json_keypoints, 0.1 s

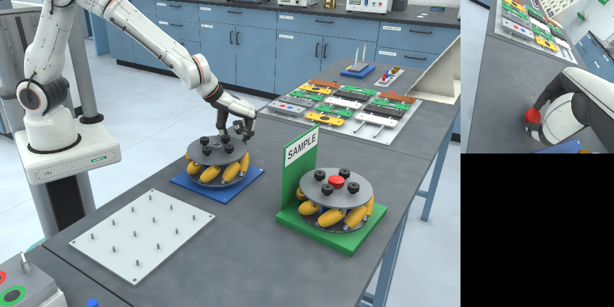R 429 496 24, 0 0 -100, 17 99 0, 16, tips 22 41 176, 22 93 178, 9 62 97, -14 57 87, -30 57 78. Camera 1399 -117 616, -75 45 -48, 53 85 -2
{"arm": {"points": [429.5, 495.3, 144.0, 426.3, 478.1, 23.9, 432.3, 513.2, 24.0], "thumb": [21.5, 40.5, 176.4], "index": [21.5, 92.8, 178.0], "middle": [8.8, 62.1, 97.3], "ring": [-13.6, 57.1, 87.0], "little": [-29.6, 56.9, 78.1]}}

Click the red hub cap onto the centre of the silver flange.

{"arm": {"points": [437.3, 486.1, 181.8, 435.3, 476.3, 61.8, 439.0, 496.5, 61.9], "thumb": [22.3, 54.6, 172.8], "index": [23.1, 78.3, 173.8], "middle": [8.8, 62.2, 93.3], "ring": [-14.1, 58.0, 83.0], "little": [-29.6, 57.9, 75.0]}}
